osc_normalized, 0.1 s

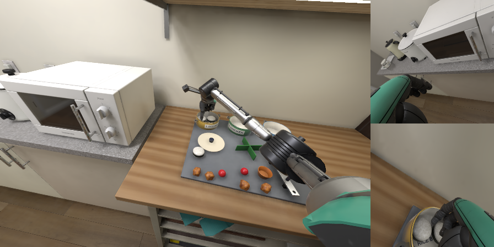R 676 -367 78, 1 0 -100, 79 -61 1, 35, tips 14 13 124, 15 81 125, 6 44 74, -10 40 66, -21 39 60. L 419 331 313, 0 0 -100, -98 -17 0, 96, tips 15 12 123, 21 -106 124, 4 -106 125, -13 -107 122, -28 -104 102. Base. Camera 151 -33 460, 74 -32 -59, -36 -93 5

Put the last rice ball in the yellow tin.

[-0.154, 0.090, -0.003, 0.009, -0.009, 0.068, 0.27, 0.000, 0.000, 0.000, 0.000, 0.000, 0.000, 0.000, 0.000, 0.000, 0.000, 0.000, 0.000, 0.000, 0.000, 0.000, 0.000, 0.000, 0.000, 0.000, 0.000, 0.000, -1.00, 0.000, 0.000, 0.000, 0.000, 0.000, 0.000, 0.000, 0.000, 0.000, 0.000, 0.000, 0.000, 0.000, 0.000, 0.000, 0.000, 0.000, 0.000]
